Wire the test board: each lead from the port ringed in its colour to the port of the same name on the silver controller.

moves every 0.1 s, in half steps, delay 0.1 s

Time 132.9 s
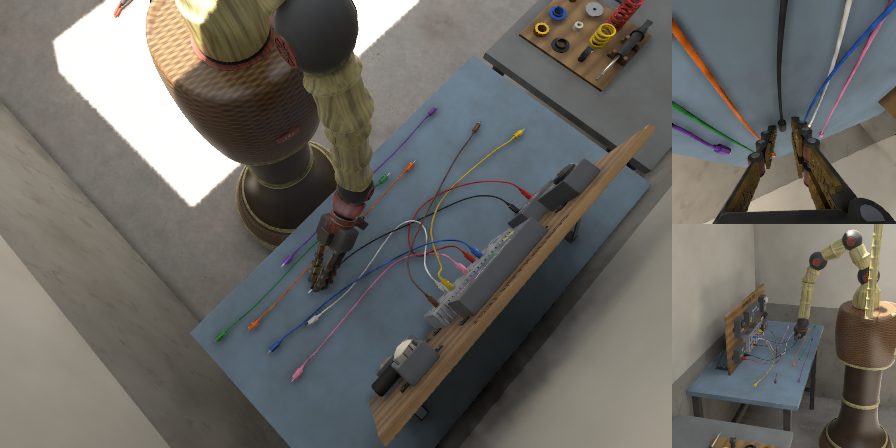C574 R480755284466566433566466433024e488606346

R498506501
hold
hold
Re522502475
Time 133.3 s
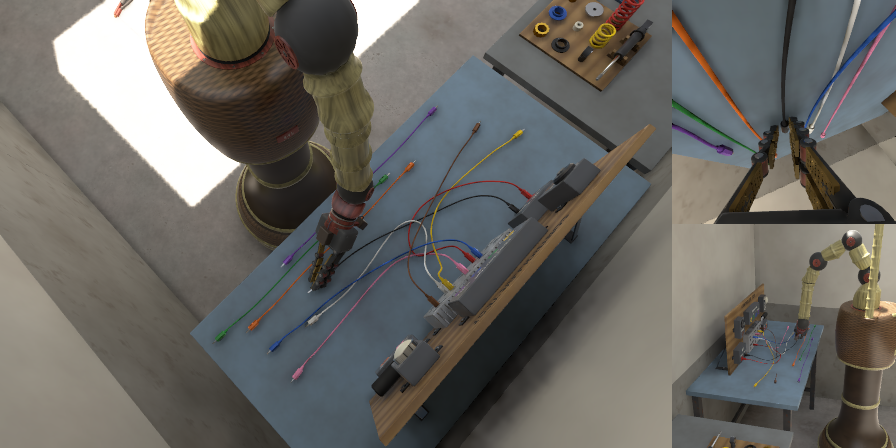C574 R479755284466566433566466433013e488607346

hold
R500498500
R502478503502496499500
R507454508503490501500
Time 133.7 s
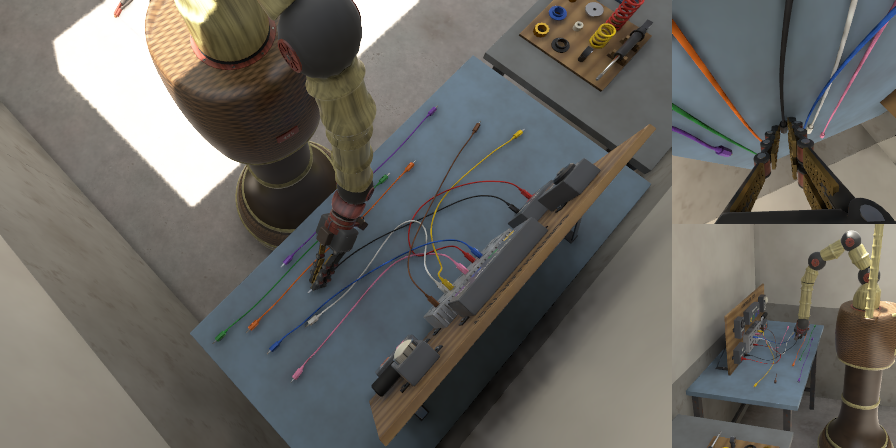C574 R480755284466566433566466433012e489605345

R517428516502478503500
R530416522504468507500
R547420528504462507500
R560432529504460507500
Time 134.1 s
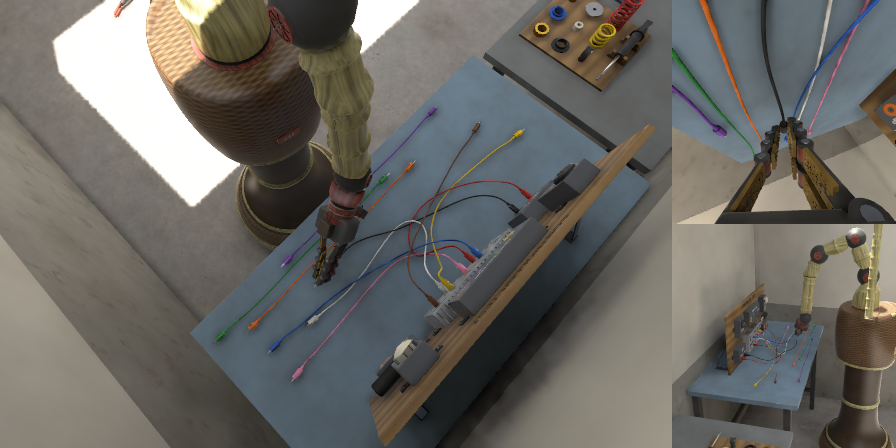C574 R485741287476567430577469444012e486590352

R571446532504460507500
R577452531505460509500
R580452531502460508500
R580452531502458508500
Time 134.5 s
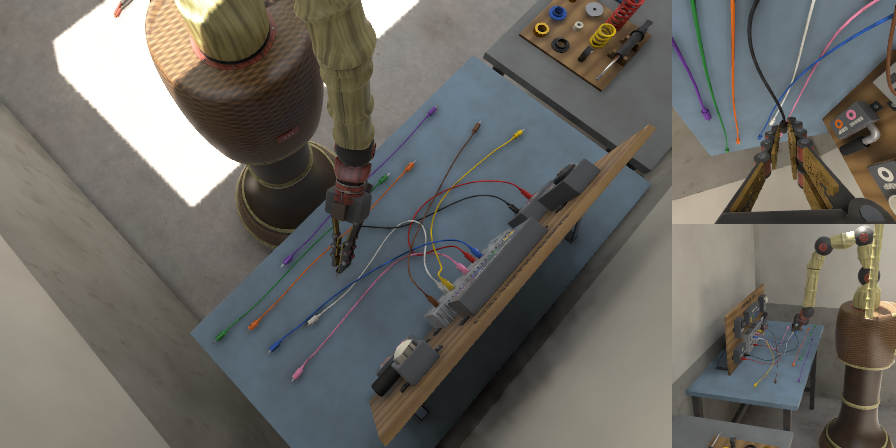C574 R499731294492568428591475466012e488579360

R579454534502458508500
R579456534502460508500
R582460535501460509500
R585462535500460507500
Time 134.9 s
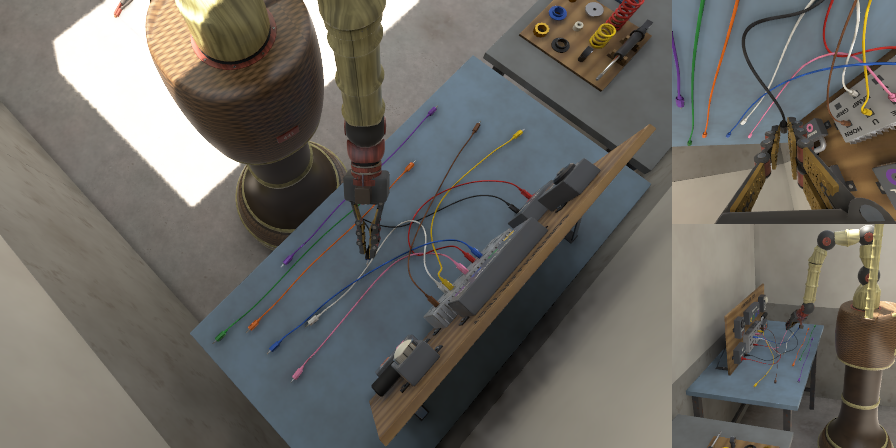C574 R515722301508569428598481493012e488571366

R586470534500458507500
R587476536500458507500
R588484538500458507500
R590490537500460507500
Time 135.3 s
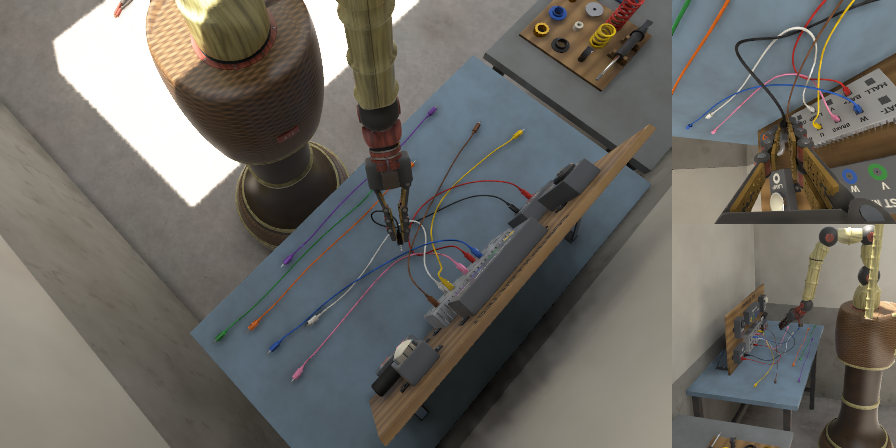C574 R533717308524570432597487521012e490568371

R590496537497460507500
R592498533497460507500
R592506528497458507500
R593514518497458507500
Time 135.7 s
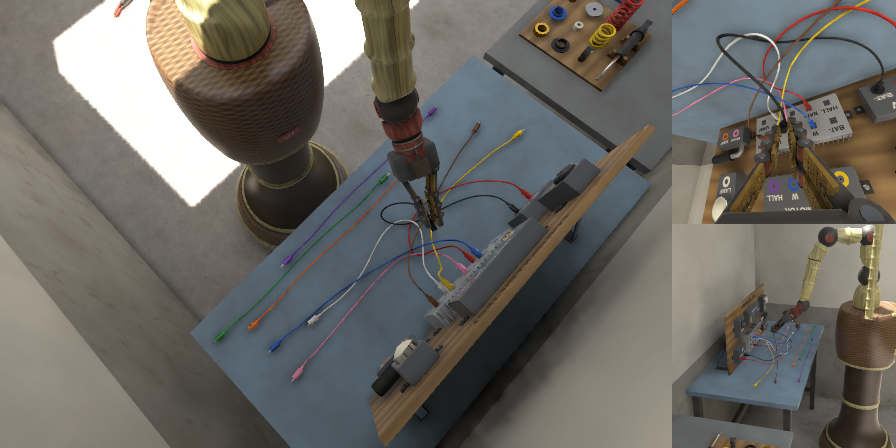C574 R551716315537570439588493546012e495569373

R591526503496458505500
R588534491496460505500
R575536480498472504500
R560532480498484501500
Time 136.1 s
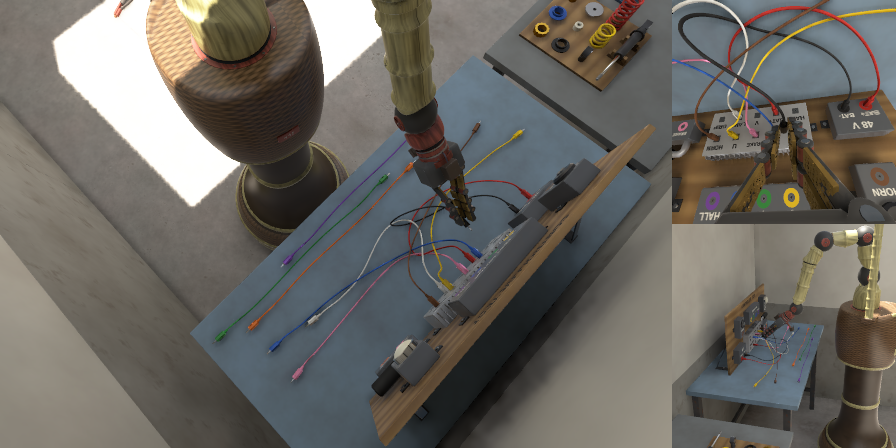C574 R569723316549570449573499569012e500577369

R534520486
hold
hold
hold
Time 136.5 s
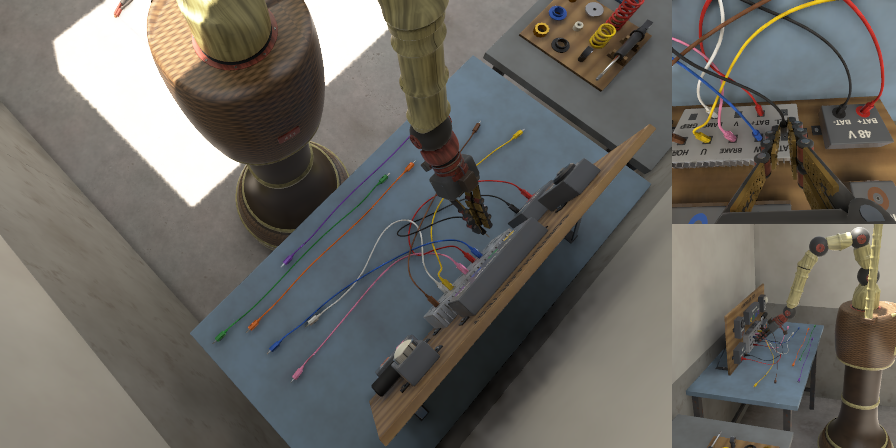C574 R576727314551570451570500572012e503581368

hold
hold
hold
R498496501
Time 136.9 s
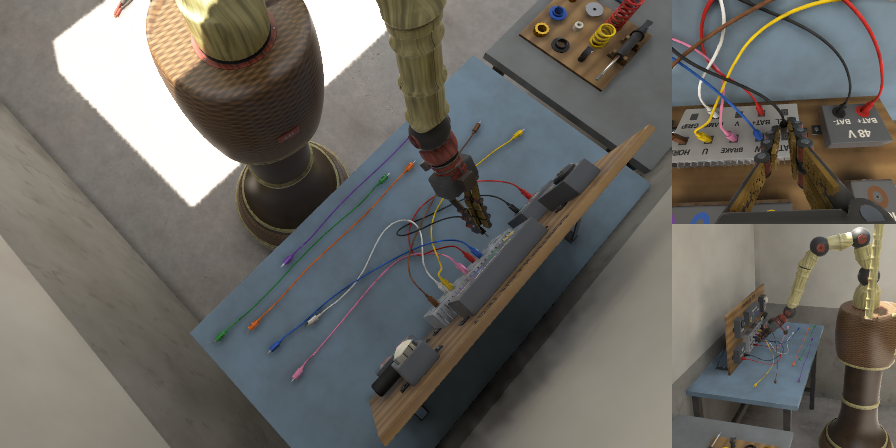C574 R575726314551570451570499572012e503581367

hold
hold
hold
R506496494
R513494487502500499500
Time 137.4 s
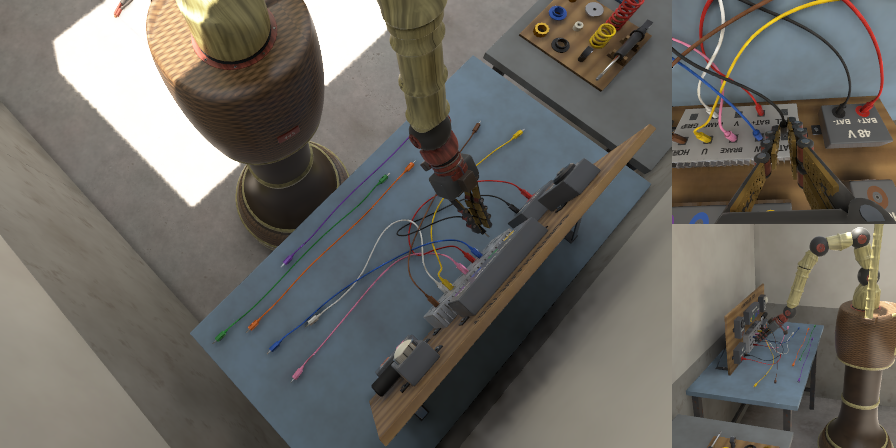C574 R576726314551570451570499572012e503581367

R516494483
R514494485
R512494488
R508494490
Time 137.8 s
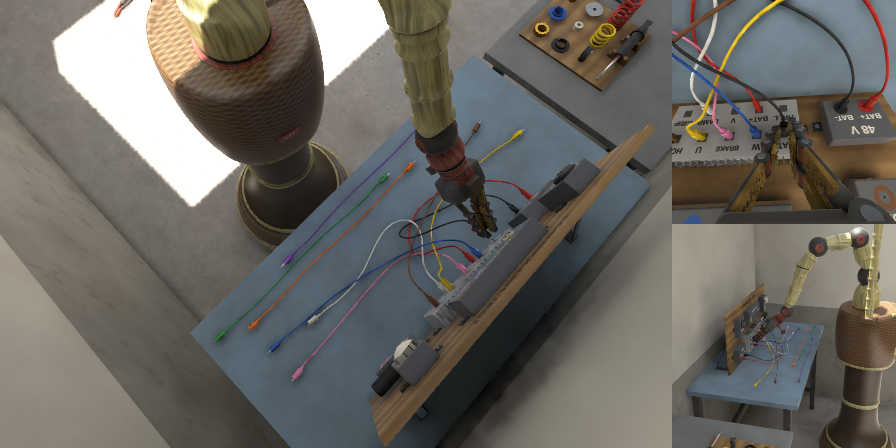C574 R579726311551571451570499572012e504582366

R506492491
hold
hold
R504492495486500485500
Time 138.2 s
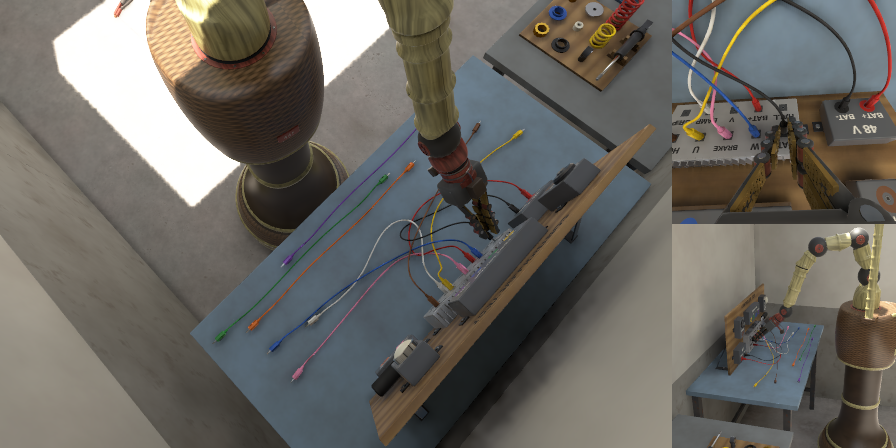C574 R579726310551571452570499572012e504582365

R504492495476500475500
R501492497470500469500
R504488495473502472500
R510484489484502482500
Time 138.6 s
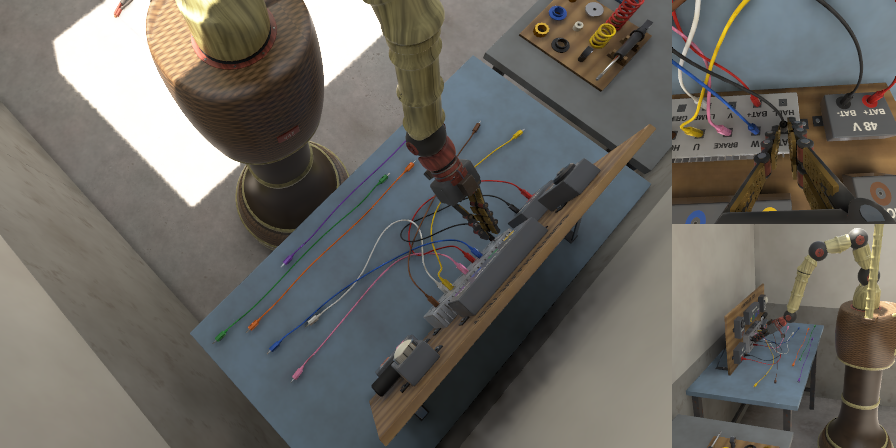C574 R580726310561555442569498572012e504591367

R516484483492500491500
R519486481
R519490481
R521492480
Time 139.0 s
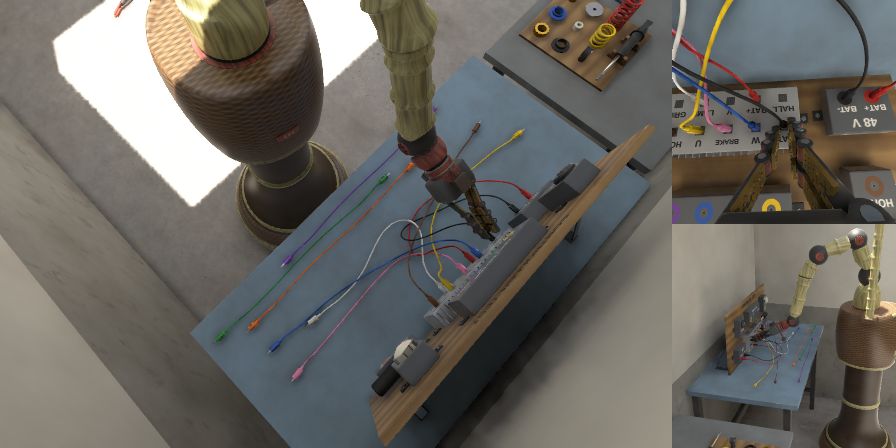C574 R579726310563550440569498572011e505593367

R519494481
R513494487
R504494495
R500496500
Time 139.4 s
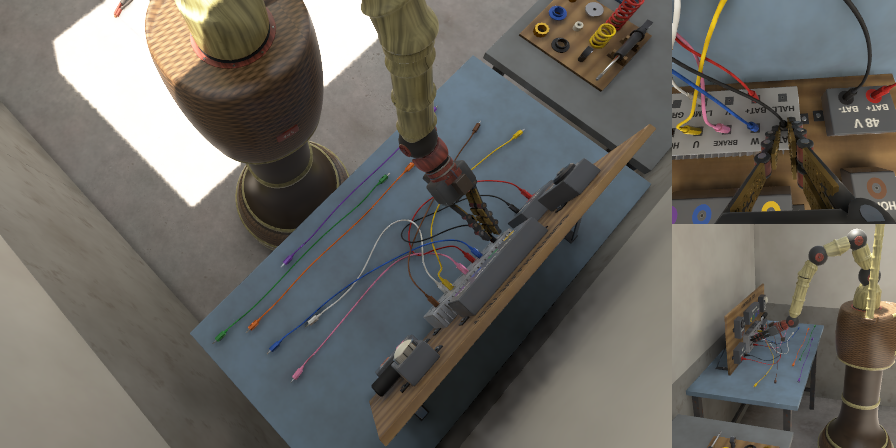C574 R580727309563549440570498572011e505594367

R497496502
R495496503
hold
hold
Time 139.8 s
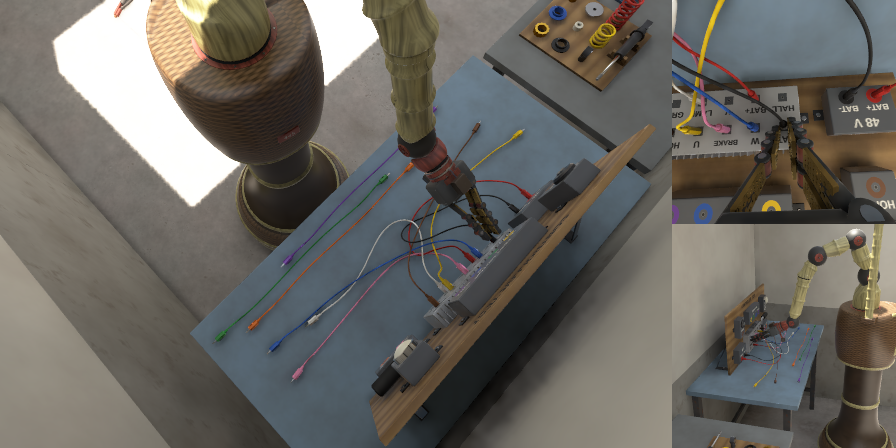C574 R580727309564548440570498572011e505594367

hold
R495496503500500500513
hold
hold
hold
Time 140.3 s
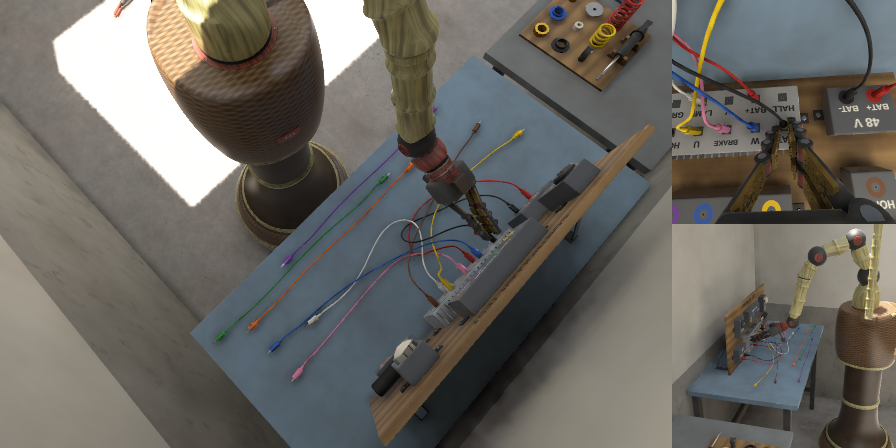C574 R580727310564548440570498572015e505594367

hold
hold
R495496503
R480488517
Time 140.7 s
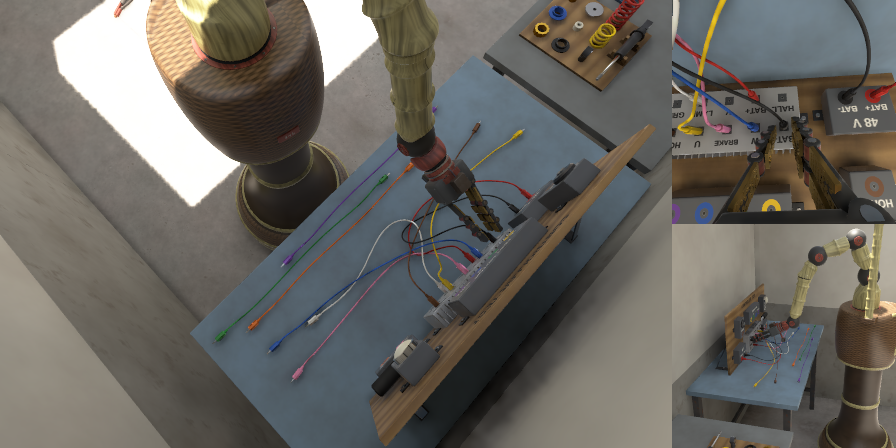C574 R580727310564548440570498572025e505594368

R460478538
R442466559
R437456573
R449450585
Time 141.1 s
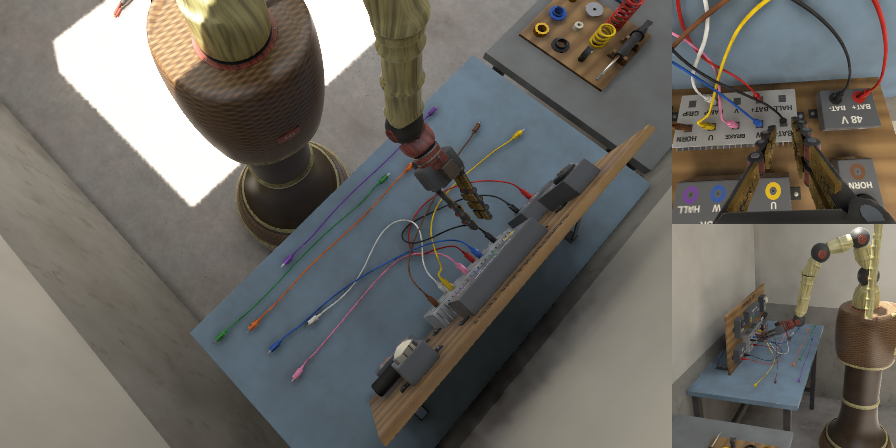C574 R570721320564548440569498572025e501586373

R472452589
R515474587498500501500
R554500582
R581522572
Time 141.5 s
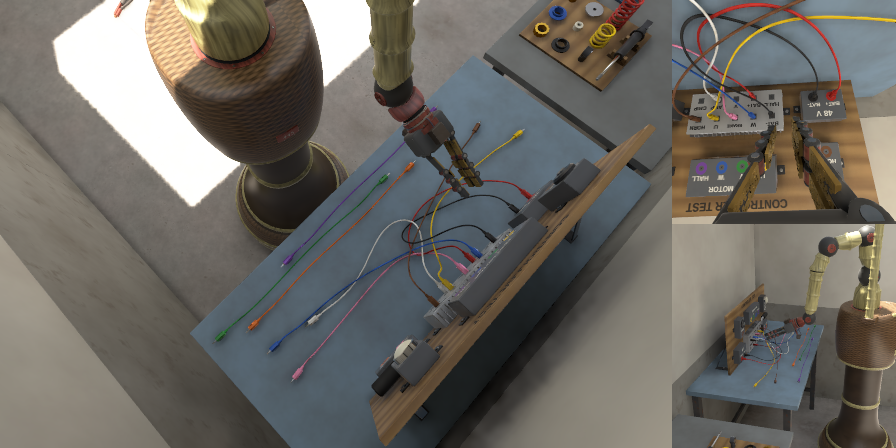C574 R571716338564548439569499572025e503581386

R588532564
R589538554500498500500
R587542543
R586548523500498500500
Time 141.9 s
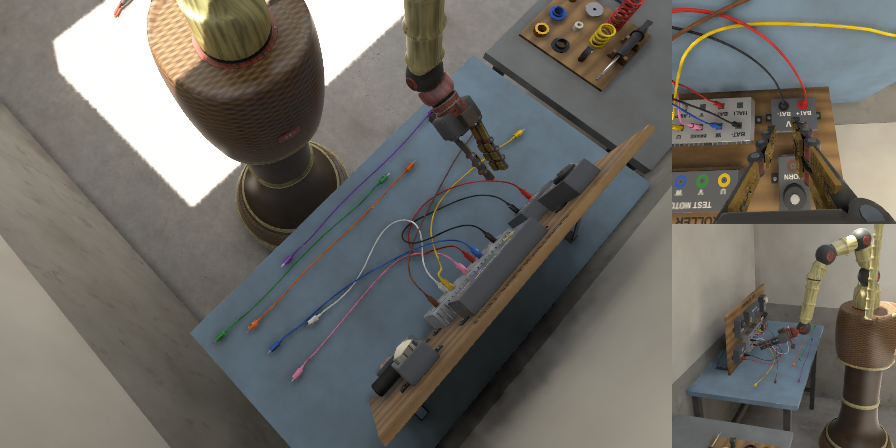C574 R590724349563548439569499572025e513591394

R584550500
R571546478
R549534465500498500500
R524518474
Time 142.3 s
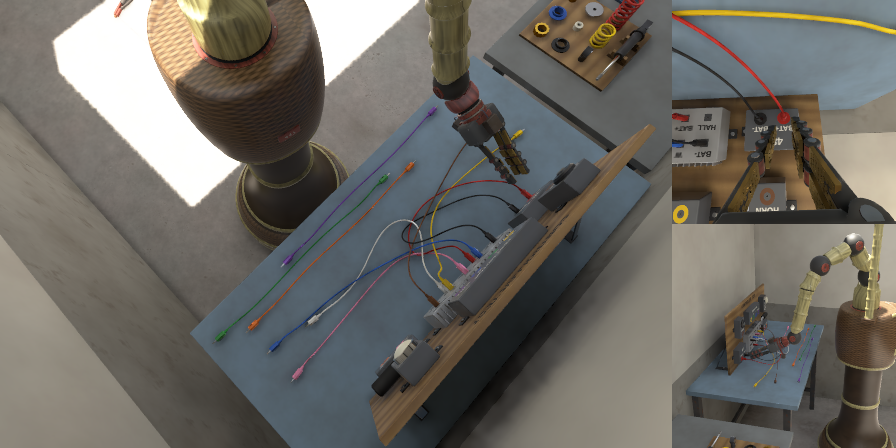C574 R605735347563548439569500572025e521603393

hold
hold
R496492500
hold
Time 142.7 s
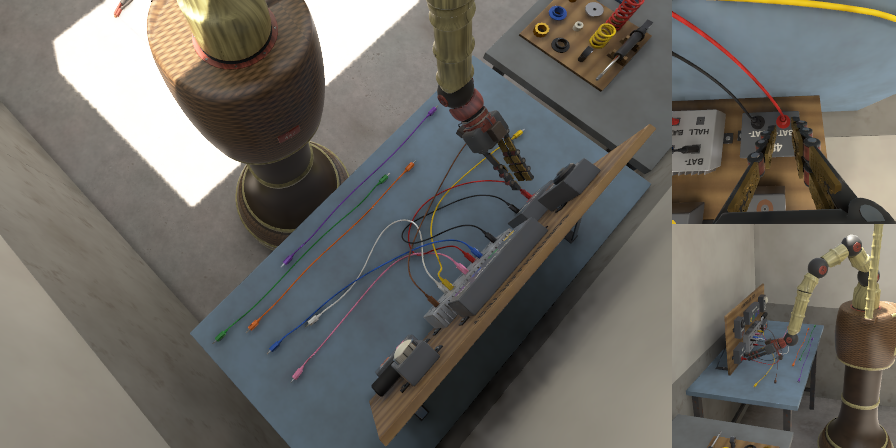C574 R606735345564548439569500573025e522605392

hold
hold
hold
R496494500
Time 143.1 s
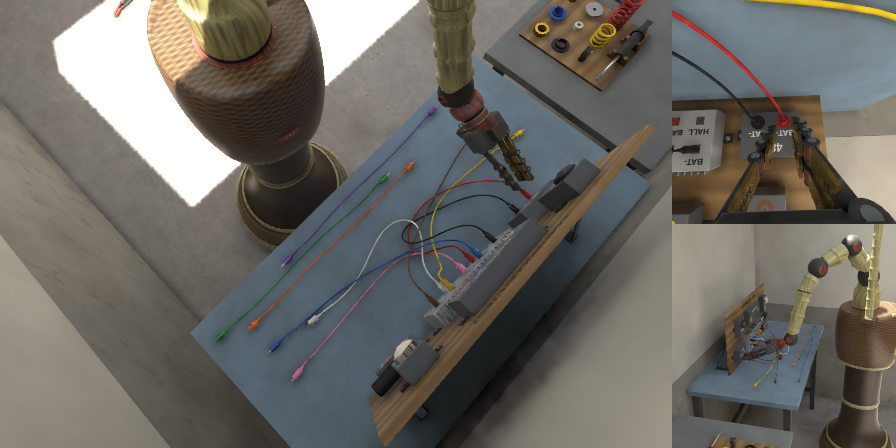C574 R606735345564548440569500573025e522605392

hold
hold
hold
R508506490
R517514482
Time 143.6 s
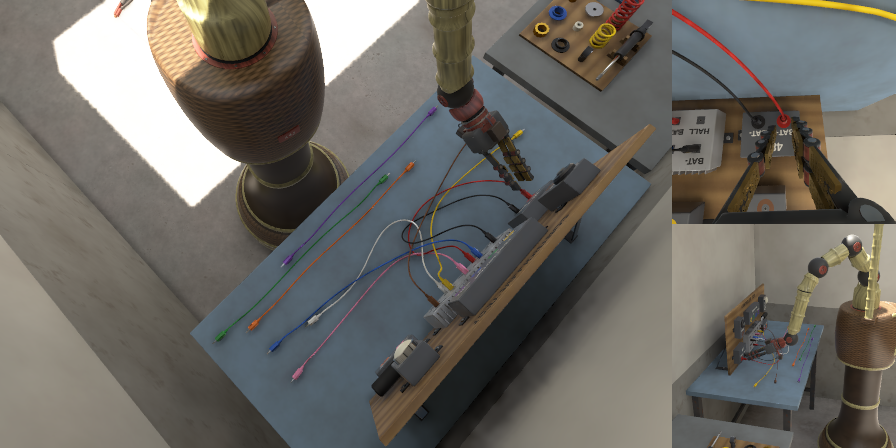C574 R606735345564548440569500573025e522605391

R520518479
R514514485
R506506491
R501500497
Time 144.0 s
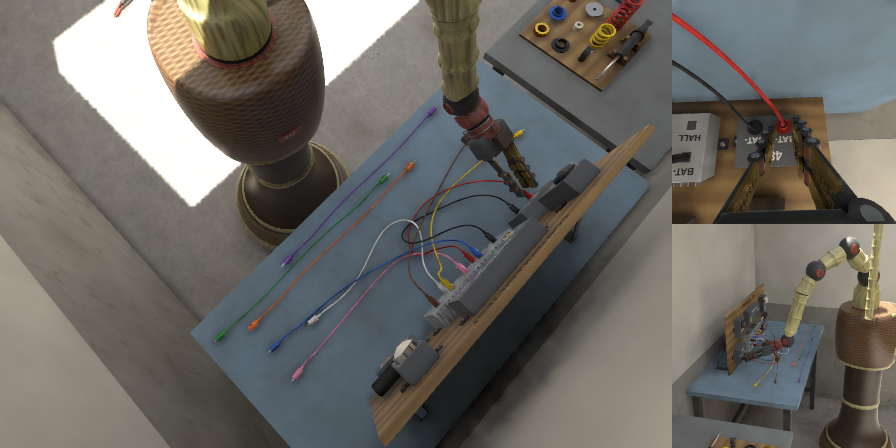C574 R610739341564548439569500572025e524609389

hold
R497496499
R497496499500500500476
hold
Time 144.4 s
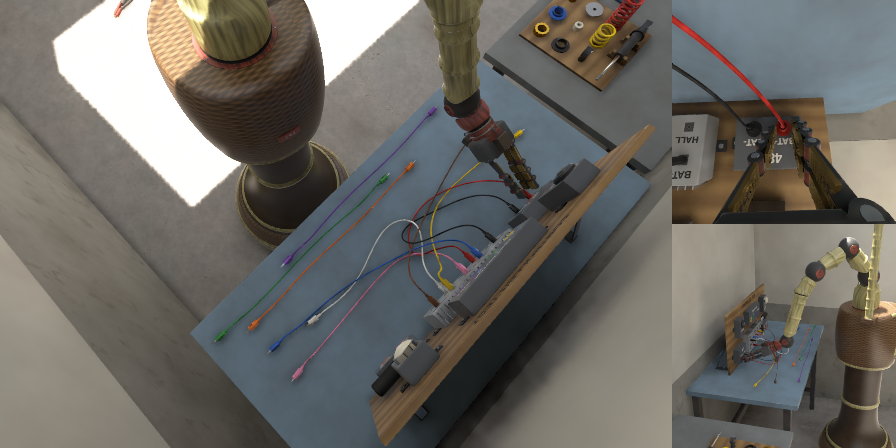C574 R610740341564548439569500573025e524610389

hold
hold
hold
hold
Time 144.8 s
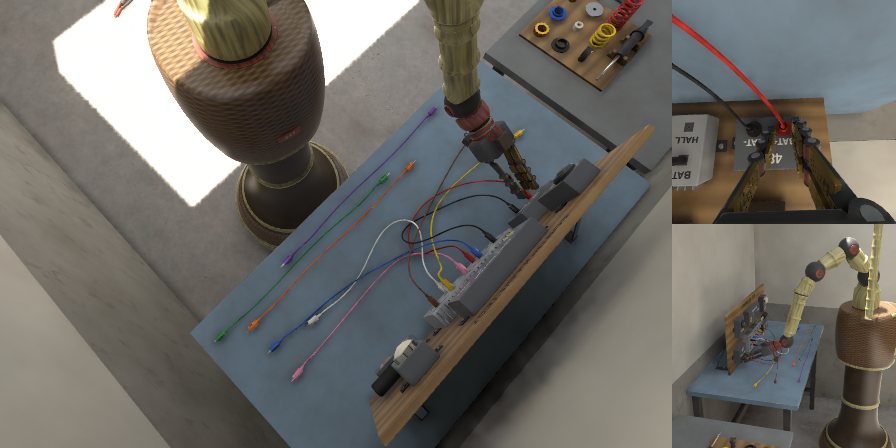C574 R610740341564548439569500573019e524610389

hold
hold
hold
hold
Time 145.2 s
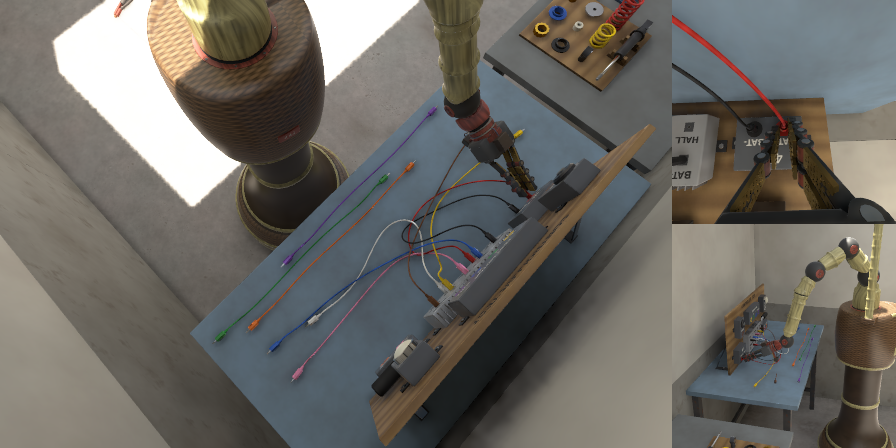C574 R610740341564548439569500573012e524610389

hold
hold
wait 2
R495496503
hold
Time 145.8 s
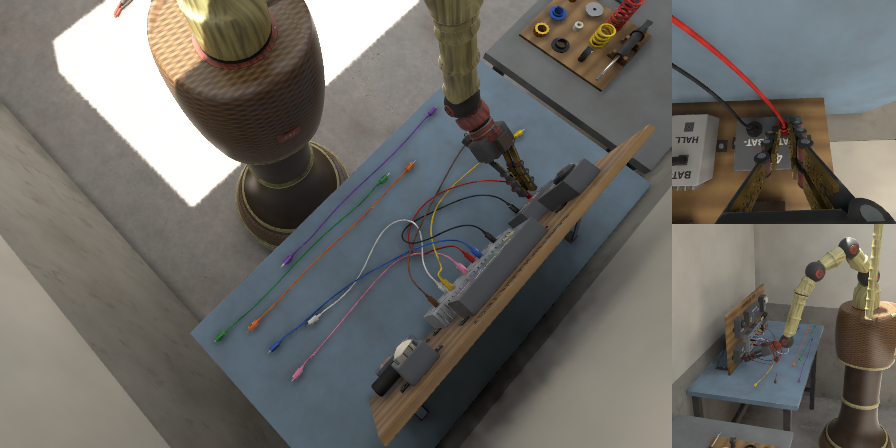C574 R610740341564548439569500573012e524610389

hold
R500490500
R504486495
R508482490
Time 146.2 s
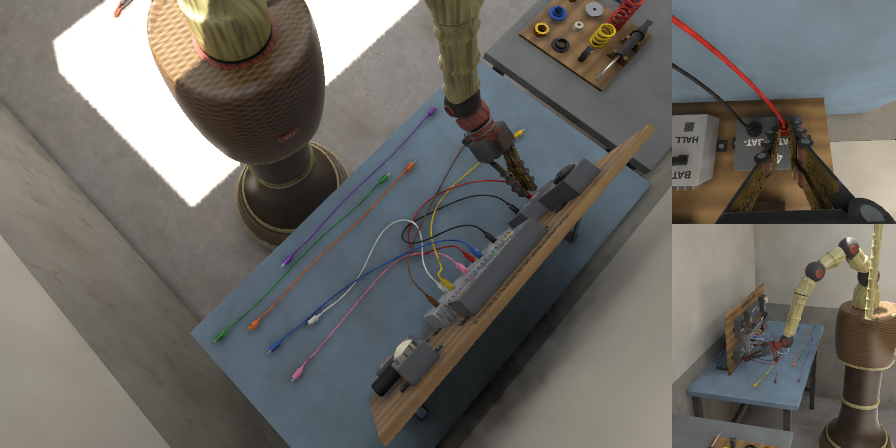C574 R610739341563548440569500573012e524609389

R515478486
R518480484
R518484484
R518486484
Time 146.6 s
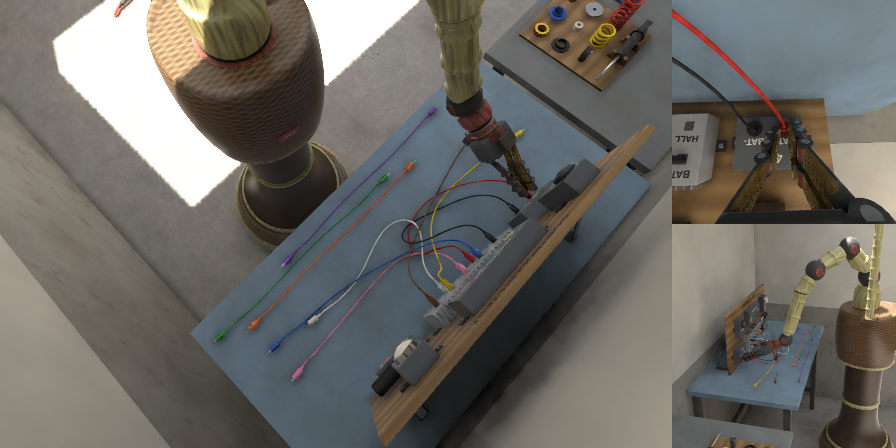C574 R610739341563550440569501573012e524608388

R518488484
R513490490
R505492497
R499494503
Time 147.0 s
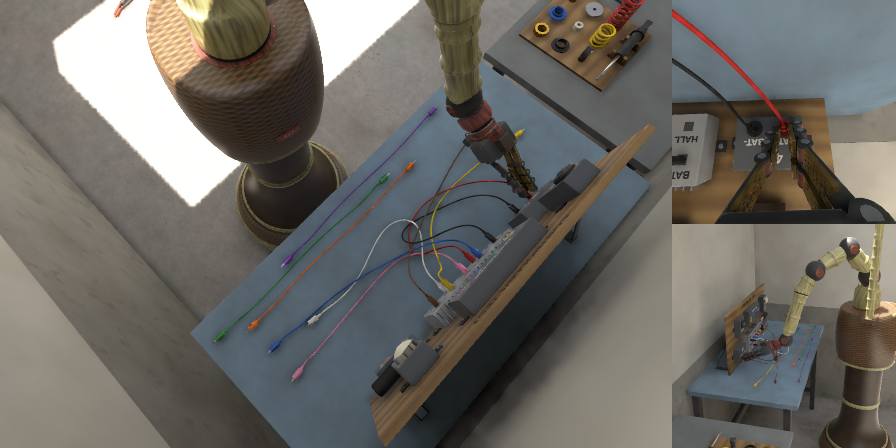C574 R610739340563549440569500573012e524609388

R495496508
R492496507
hold
hold
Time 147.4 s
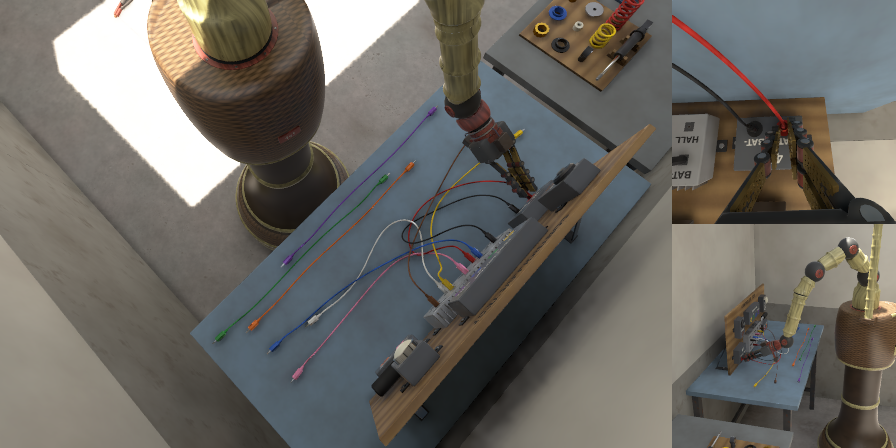C574 R610740340564547439569500572012e524610389

R494496506500500500512
hold
hold
hold
hold
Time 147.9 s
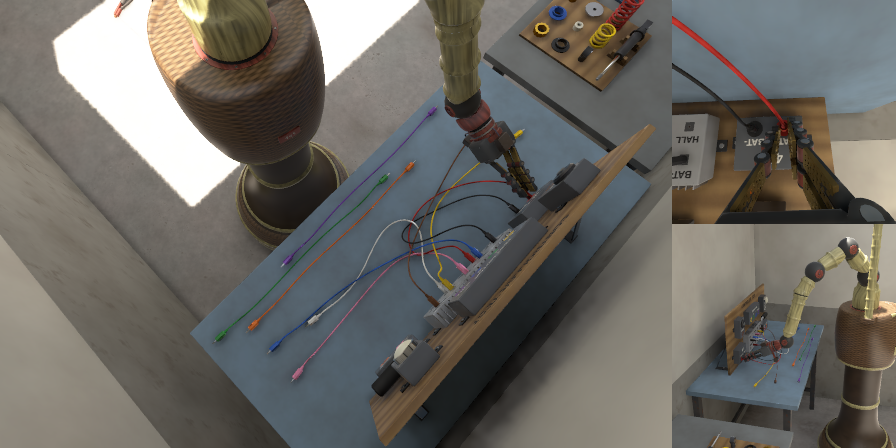C574 R610740341563547439569500572014e524610390

hold
hold
hold
R486490508
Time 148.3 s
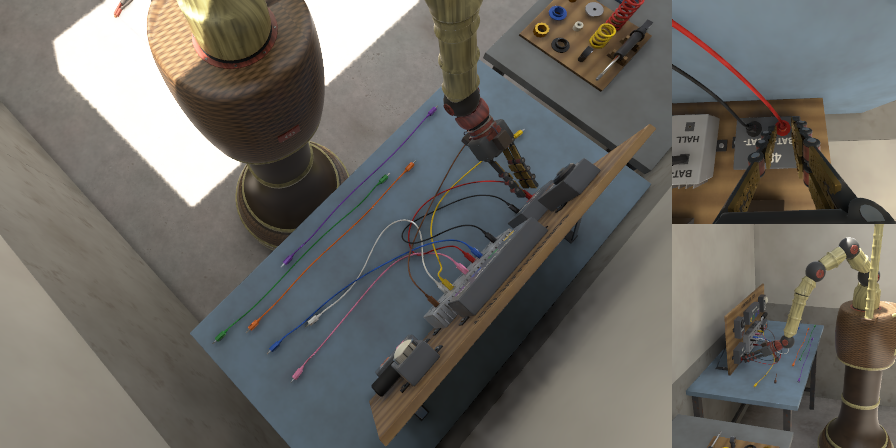C574 R610739342564547439569500572024e524610390

R467482527
R446472547502496499500
R434464554502488499500
R433460548503480498500
